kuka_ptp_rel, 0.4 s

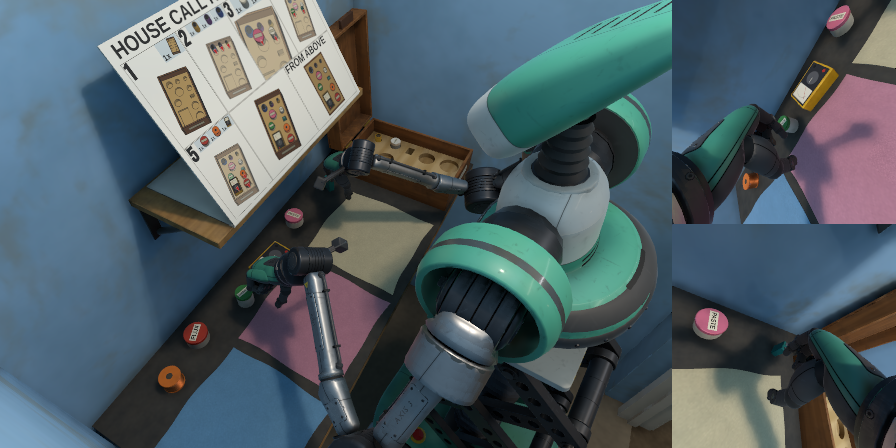R joints 34 7 -37 103 -16 -102 46, 526 -92 86, 0 -17 -99, 94 -32 5, 41, tips 15 9 124, 15 85 125, 7 44 74, -10 40 66, -21 40 59. L joints 9 48 -15 132 20 -82 24, 445 261 85, 4 26 -96, -99 16 1, 18, tips 15 -24 124, 15 -70 125, 6 -43 74, -10 -40 66, -21 -39 60. Torso joints 234. Base. Camera 7 572 912, 41 -51 -76, -80 -60 -3

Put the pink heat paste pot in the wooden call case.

R: PTP_REL {A1 9.60, A2 -9.72, A3 -5.66, A4 -20.50, A5 -1.58, A6 -0.69, A7 19.22}
R: GRIP(41.1)
L: PTP_REL {A1 0.11, A2 -0.06, A3 -0.11, A4 -0.03, A5 -0.06, A6 -0.08, A7 0.00}
L: GRIP(18.3)
